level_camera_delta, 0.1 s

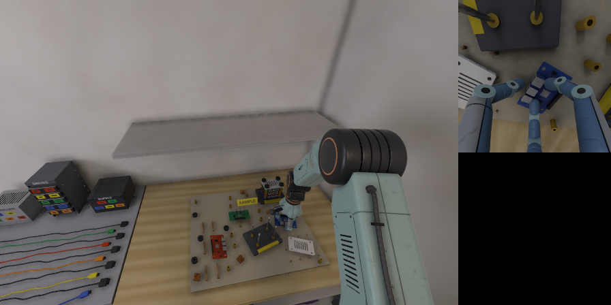R 253 707 483, 0 100 1, 16 -1 99, 36, tips 0 -26 146, 23 13 147, -23 13 146. Base. Camera 734, 0 56 83, 100 0 0

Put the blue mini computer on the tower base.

R500500500500500500493t500505500i495497500m505498500 B500500500
